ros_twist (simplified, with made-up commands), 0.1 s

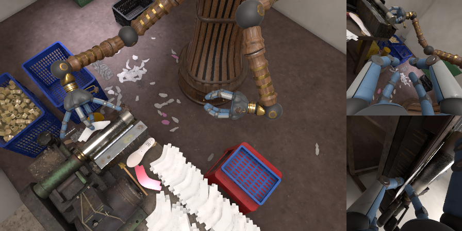R 777 -721 870, 75 43 -50, 52 8 85, 11, tips 0 -15 179, 146 0 157, 0 16 179, -146 0 157. L 660 -175 887, -26 -94 -21, -17 -17 97, 44, tips 0 31 179, 32 0 179, 0 -32 179, -32 0 179. Camera 1117 -350 1846, -37 0 -93, 0 100 0

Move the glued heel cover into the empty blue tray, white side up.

right_twist: {linear: {x: 0.001, y: 0.000, z: 0.003}, angular: {x: 0.00, y: 0.00, z: 0.00}}
right_gripper: {position: 0.002}
right_thumb: {thumb_x: 0.000, thumb_y: 0.014, thumb_z: -0.001}
right_index: {index_x: 0.000, index_y: 0.000, index_z: 0.000}
right_middle: {middle_x: 0.000, middle_y: -0.013, middle_z: -0.002}
right_ring: {ring_x: 0.000, ring_y: 0.000, ring_z: 0.000}
left_twist: {linear: {x: 0.000, y: 0.000, z: 0.000}, angular: {x: 0.00, y: 0.00, z: 0.00}}
left_gripper: {position: 0.044}
left_thumb: {thumb_x: 0.000, thumb_y: 0.000, thumb_z: 0.000}
left_index: {index_x: 0.000, index_y: 0.000, index_z: 0.000}
left_middle: {middle_x: 0.000, middle_y: 0.000, middle_z: 0.000}
left_ring: {ring_x: 0.000, ring_y: 0.000, ring_z: 0.000}
